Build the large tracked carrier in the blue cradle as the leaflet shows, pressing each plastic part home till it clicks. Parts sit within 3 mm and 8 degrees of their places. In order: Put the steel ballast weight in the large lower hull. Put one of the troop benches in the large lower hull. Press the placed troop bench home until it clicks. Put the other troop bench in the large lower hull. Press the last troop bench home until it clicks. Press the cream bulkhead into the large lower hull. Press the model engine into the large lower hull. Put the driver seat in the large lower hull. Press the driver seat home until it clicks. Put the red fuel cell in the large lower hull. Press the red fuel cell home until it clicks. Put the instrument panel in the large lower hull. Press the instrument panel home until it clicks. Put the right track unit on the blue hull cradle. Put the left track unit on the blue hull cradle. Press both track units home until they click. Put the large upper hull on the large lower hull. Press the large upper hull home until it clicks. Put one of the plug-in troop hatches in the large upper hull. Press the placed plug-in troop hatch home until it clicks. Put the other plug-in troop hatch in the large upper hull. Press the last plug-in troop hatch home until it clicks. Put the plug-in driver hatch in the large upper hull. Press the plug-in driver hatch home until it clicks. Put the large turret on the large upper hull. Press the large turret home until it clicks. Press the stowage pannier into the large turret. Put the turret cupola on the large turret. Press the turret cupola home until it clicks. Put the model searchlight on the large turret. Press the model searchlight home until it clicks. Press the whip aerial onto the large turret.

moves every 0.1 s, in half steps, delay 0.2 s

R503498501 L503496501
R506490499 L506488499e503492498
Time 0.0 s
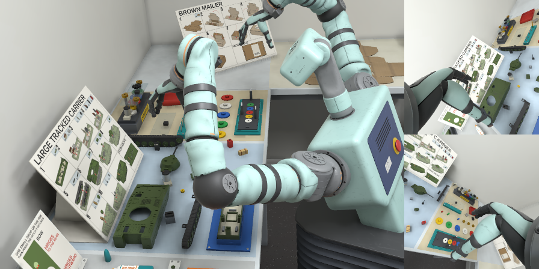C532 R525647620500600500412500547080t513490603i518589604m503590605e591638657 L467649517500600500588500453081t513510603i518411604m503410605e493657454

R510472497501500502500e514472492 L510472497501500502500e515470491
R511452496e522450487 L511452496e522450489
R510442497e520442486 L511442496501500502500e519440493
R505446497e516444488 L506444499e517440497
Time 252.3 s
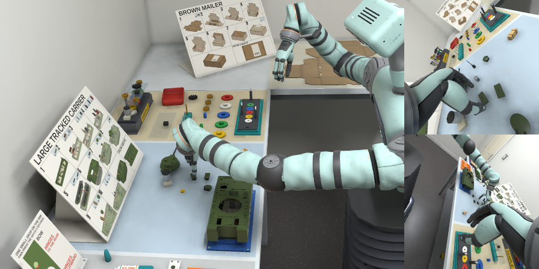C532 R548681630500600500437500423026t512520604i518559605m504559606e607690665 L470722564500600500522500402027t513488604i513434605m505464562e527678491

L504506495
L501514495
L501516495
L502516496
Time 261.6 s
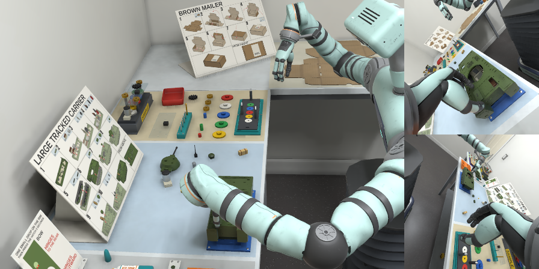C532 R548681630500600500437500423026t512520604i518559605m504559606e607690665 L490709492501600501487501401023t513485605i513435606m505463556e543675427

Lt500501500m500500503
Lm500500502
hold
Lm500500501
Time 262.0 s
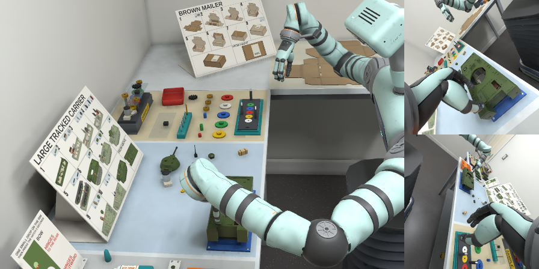C532 R548681630500600500437500423026t512520604i518559605m504559606e607690665 L490706492501600501487501401022t513485605i513436606m505464561e543674427

Lt513495500i500492500m500500505
Lt535477494i502472495m499492526
Lt544459481i505458487m498456543
Lt531446467i507459482m498419526
Lt504447462i508470481m500420500
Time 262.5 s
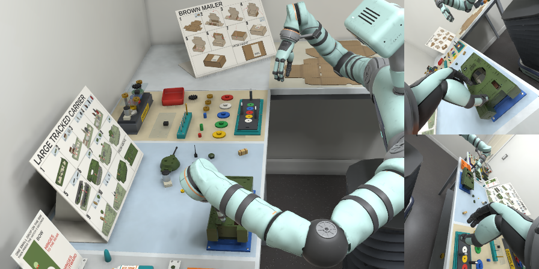C532 R548681630500600500437500423026t512520604i518559605m504559606e607690665 L490706492501600501487501401021t536474603i514419604m504462578e543674427

Lt490464473m500450483
Lt492484488i502496496
Lt496497499i498509509m500498499
Lt496511508i492534521m499531515
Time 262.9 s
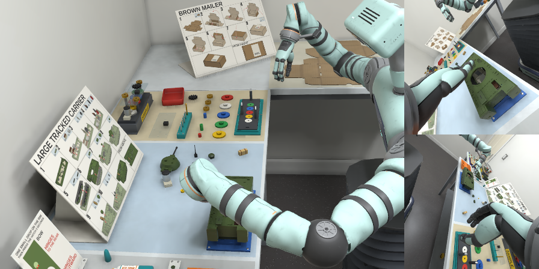C532 R548681630500600500437500423026t512520604i518559605m504559606e607690665 L490706492501600501487501401026t555420567i522383585m504380594e543674427

Lt489523511i492559521m500572505
Lt479534506i496565511m501579475
Lt472536496i499541501m502554460
Lt480527495
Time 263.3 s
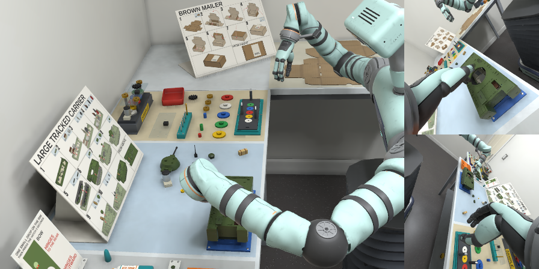C532 R548681630500600500437500423026t512520604i518559605m504559606e607690665 L490706492501600501487501401000t544430574i514427608m503428604e543674427

Lt488514496i500504499
Lt495505498i500503499m501501494
Lt498502498
L502498499507498500500t499501499
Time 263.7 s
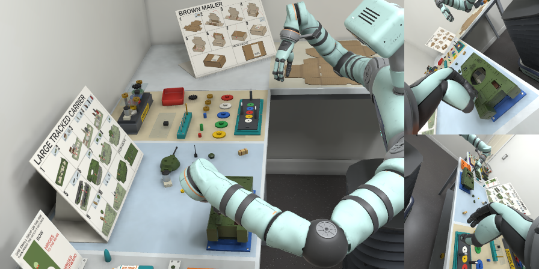C532 R548681630500600500437500423026t512520604i518559605m504559606e607690665 L490706492501600501487501401000t520460570i514455606m505463566e543674427

L501500497514498501500t498502499i500502499m500500499
L499504494521500499500
L499504494526500496500
L499504494528500497500i500502500
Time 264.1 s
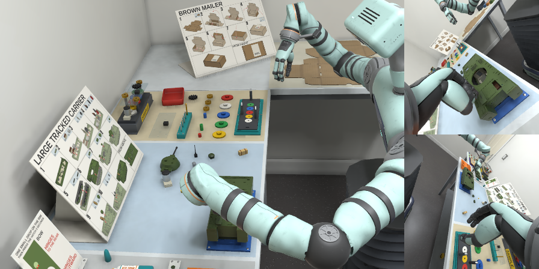C532 R548681630500600500437500423026t512520604i518559605m504559606e607690665 L490706492501600506488506401000t519462568i514459605m506463563e544675426

L500506496527500498500
L500506496524500497500
L501504497518500499500i500499500
L502504499509500499500
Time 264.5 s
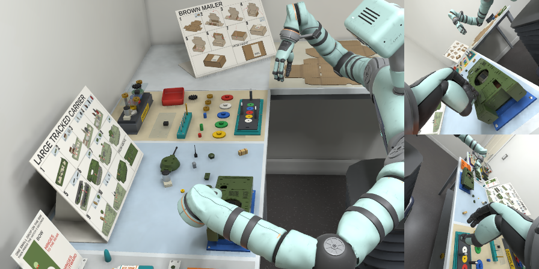C532 R548681630500600500437500423026t512520604i518559605m504559606e607690665 L489708491503596528488528405000t518463568i515461604m505463562e546681425

L502508499
L503508501i500501500
L503510501
L503512501i500500501
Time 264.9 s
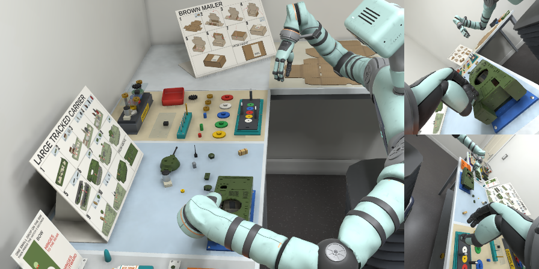C532 R548681630500600500437500423026t512520604i518559605m504559606e607690665 L489710491504594534488534407000t518463568i515460604m505463562e547685425

L504518502
L504522502
L504526502
hold
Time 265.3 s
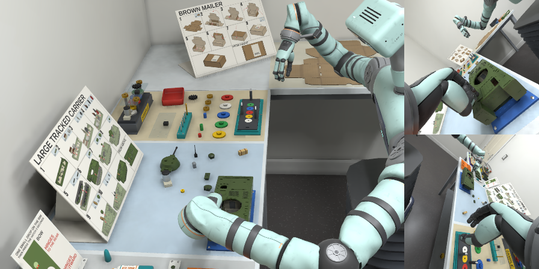C532 R548681630500600500437500423026t512520604i518559605m504559606e607690665 L489710492504594535488535407000t518463568i515462604m505463562e547685425

hold
Li500498501
Li499496501
Li499497501
hold
L503522501i499494502
L502512499i499496501
L503498498i499496501e497490499
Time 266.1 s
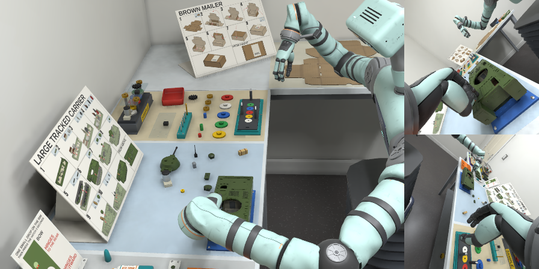C532 R548681630500600500437500423026t512520604i518559605m504559606e607690665 L489711492504594535488535407000t518463568i515462604m505463562e547686425

L502488499i499495501
L503482501i499496501
L506476499i500498501
L505476497i500499500
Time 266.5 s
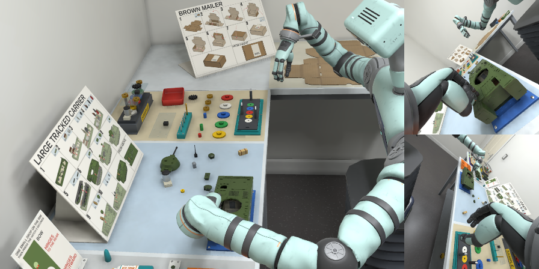C532 R548681630500600500437500423026t512520604i518559605m504559606e607690665 L489710491504594534488534407000t518463568i515461604m505463562e547684425

L502486499
hold
hold
hold
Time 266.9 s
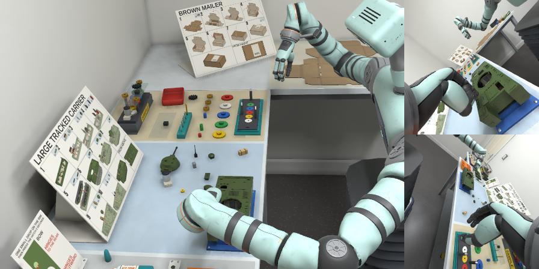C532 R548681630500600500437500423026t512520604i518559605m504559606e608690665 L489706491504594534488534407000t518463568i515460604m505463562e547682424

hold
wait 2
Li500502500
Lt500500507i499495502
Lt498507524i498478504
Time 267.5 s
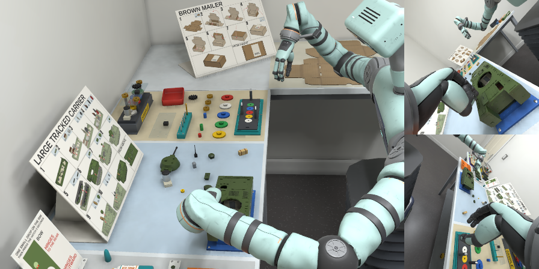C532 R548681630500600500437500423026t512520604i518559605m504559606e607690665 L489706491504594534488534407000t518463568i515459604m505463562e547682424

Lt496527535i498462501
Lt496543528i500459497
Lt497540514i500471496
Lt499526501
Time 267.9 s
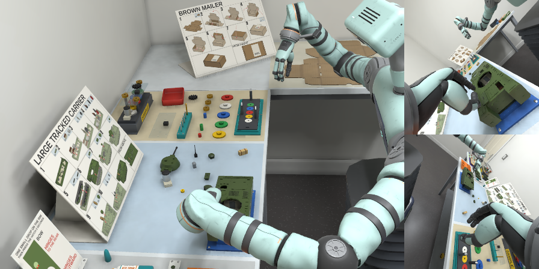C532 R548681630500600500437500423026t512520604i518559605m504559606e607690665 L489706491504594534488534407015t515476597i512434608m505463562e547682424

hold
Lt500504499
hold
hold
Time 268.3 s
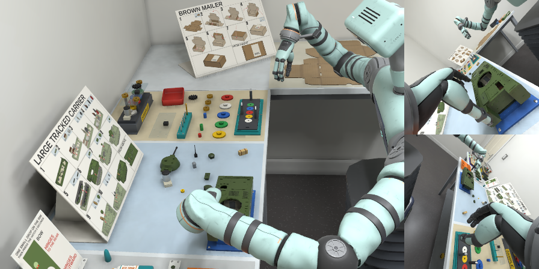C532 R548681630500600500437500423026t512520604i518559605m504559606e607690665 L489706491504594534488534407059t513510604i513412604m505463562e547682424

L501496513t500490501i500510501
L500496531496500500500t500488501i500515501
L496496551491500501500t500488501i500515501
L495496570491502501500t500488500i500513500
L494494585489502502500t500488500i500506500
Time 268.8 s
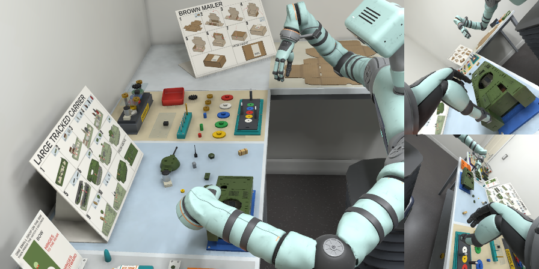C532 R548681630500600500437500423026t512520604i518559605m504559606e607690665 L489706495504594532488533406048t513503605i513421605m505463562e546682426

L492494593488500503500t500495500i500505500
L490494597488500503500t500497500
L491494598488500503500t500498500
L493494597488500503500t500488499i501513499m500500499
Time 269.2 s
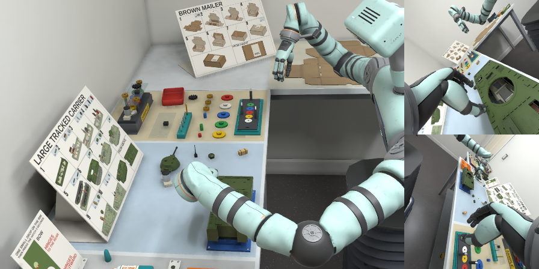C532 R548681630500600500437500423026t512520604i518559605m504559606e607690665 L487706512504597524487524404030t513490605i513432605m505463562e537681437

L493494597488500503500t500499500i500501500m499500500
L491496598486500504500t500501500i500498500m499500500e469474593
L491496598487500505500t500504500m500500501
L492498596489500504500
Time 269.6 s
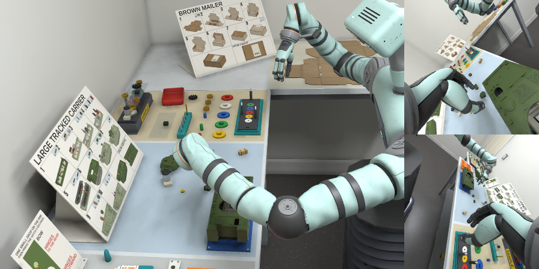C532 R548681630500600500437500423026t512520604i518559605m504559606e607690665 L485706534503599514486515402020t513484604i513440605m505463562e528678455

L492506593488500503500
L495524577489500502500
L497542558493500504500
L498550532
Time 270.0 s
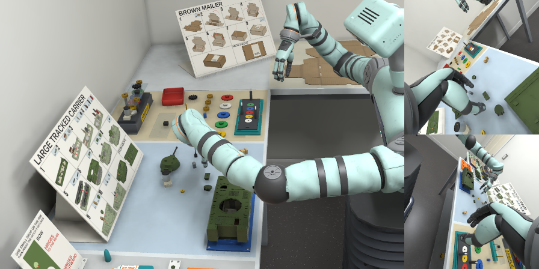C532 R548681630500600500437500423026t512520604i518559605m504559606e607690665 L482706553502600505485505401026t513488604i513434605m505463563e524673478

L500550507
L502540496500500500500
L502526496
L503514498
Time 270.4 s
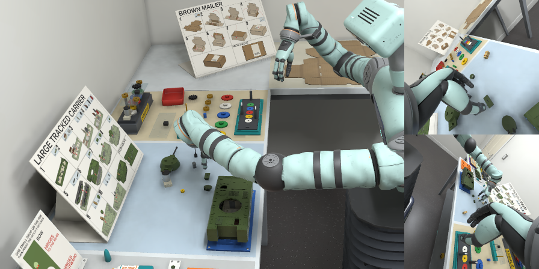C532 R548681630500600500437500423026t512520604i518559605m504559606e607690665 L481717564500600500485500401027t513488604i513434605m505463563e526676489

L503506498
hold
L502498496
hold
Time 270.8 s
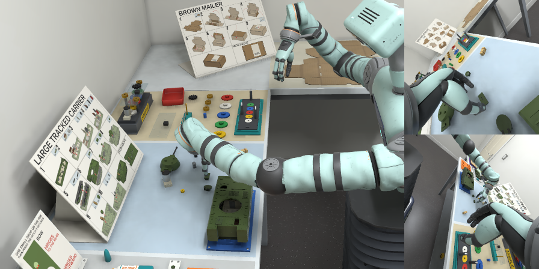C532 R548681630500600500437500423026t512520604i518559605m504559606e607690665 L481722564500600500485500401027t513488604i513434605m505463563e526679489

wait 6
L502496496
hold
hold
L502504496501498502500
L501514495501496502500
L500518496
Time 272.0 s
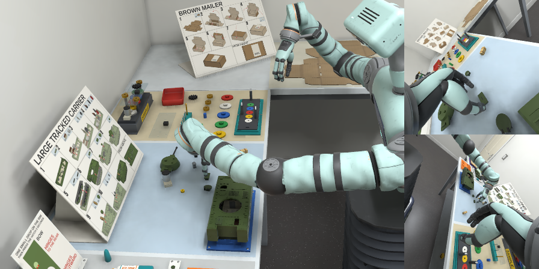C532 R548681630500600500437500423026t512520604i518559605m504559606e607690665 L481722564500600500485500401027t513488604i513434605m505463563e526679489

L500516496500498500500
L502514496
L503510498
L503506498
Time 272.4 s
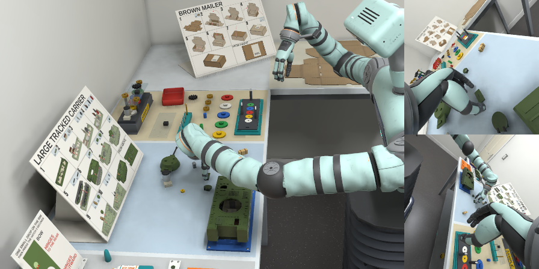C532 R548681630500600500437500423026t512520604i518559605m504559606e607690665 L481725563500600500487500401027t513488604i513434605m505463563e527681489

L503502498
L503500498
hold
hold
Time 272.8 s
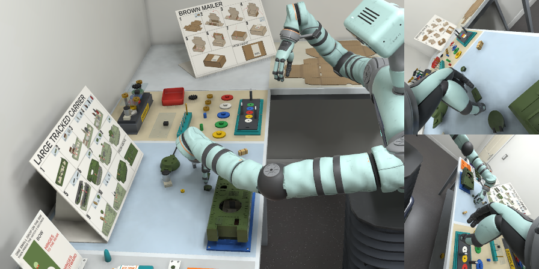C532 R548681630500600500437500423026t512520604i518559605m504559606e607690665 L481728563500600500487500401027t513488604i513434605m505463563e527682489

Lt500496500i500503500
Lt500494500i500505500
hold
Lt500495500i500505500
Lt500496500i500505500
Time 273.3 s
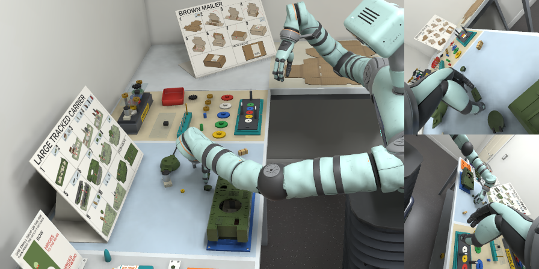C532 R548681630500600500437500423026t512520604i518559605m504559606e607690665 L481728563500600500487500401023t513485604i513436605m505463563e527682489

Lt500496500i500505500
Lt500496500i500505500
Lt500498499i500503499m500500499
Lt500496499i500504499m500500497
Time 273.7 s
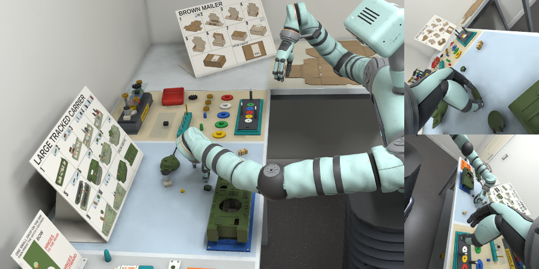C532 R548681630500600500437500423026t512520604i518559605m504559606e607690665 L481728563500600500487500401016t513481605i513442606m505463563e527682489

hold
Lt500494499i500505499m500500497
Lm500500497
hold
L503494498
L502482496
L502464496
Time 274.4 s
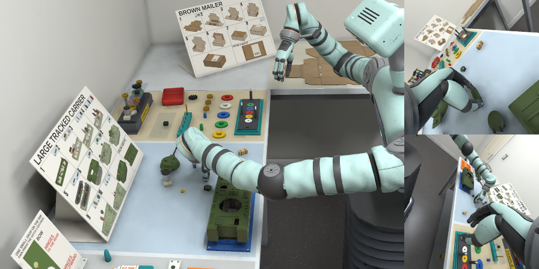C532 R548681630500600500437500423026t512520604i518559605m504559606e607690665 L481728563500600500487500401015t513480604i512442605m505463558e527682489

L502446496e495468499
L505432492
L509420476
L514420457
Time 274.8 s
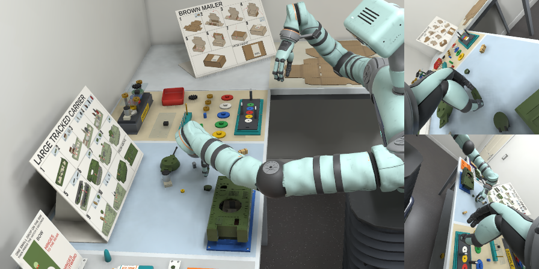C532 R548681630500600500437500423026t512520604i518559605m504559606e607690665 L481723563500600500487500401015t513480604i512442605m505463558e526679488

L520444432
L525468413
L527486405500502500500
L529494404
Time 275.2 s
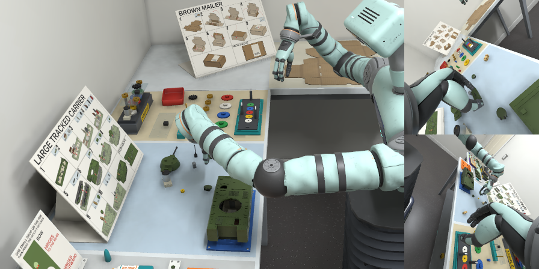C532 R548681630500600500437500423026t512520604i518559605m504559606e607690665 L483707554499600500487500401015t513480604i512442605m505463558e524672476

L531498403
L531498403e529498411
L528500402
L528500402
